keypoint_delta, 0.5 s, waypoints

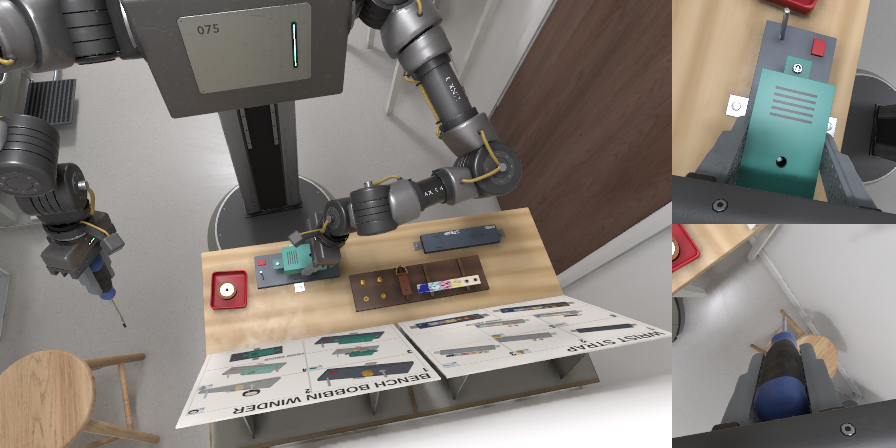R -381 760 250, 1 94 -35, -22 -33 -92, 29. L -24 944 372, -41 91 -8, -18 0 98, 58. Base. Camera 1002, 5 90 44, 100 -5 0

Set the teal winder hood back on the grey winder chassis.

R500500500494490475506508526 L501511500501501490498501509 B500500500
